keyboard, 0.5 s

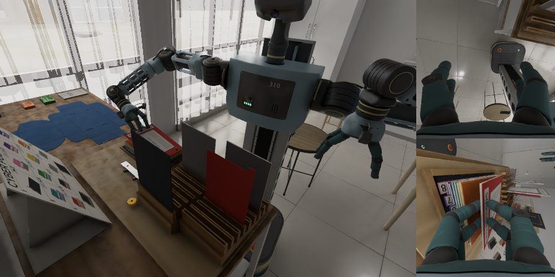R -259 493 810, 66 45 -60, 33 -89 -30, 3, tips 19 -10 130, 19 10 131, -19 10 131, -19 -10 130. L 382 342 446, 0 100 0, -85 0 53, 112, tips 19 66 131, 19 -66 131, -19 -66 131, -19 66 131. Base. Camera 576, 3 55 84, 100 -5 0

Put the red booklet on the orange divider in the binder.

R> a27 r13 w24 i4 q1 j4 x1 ring 0 1 1
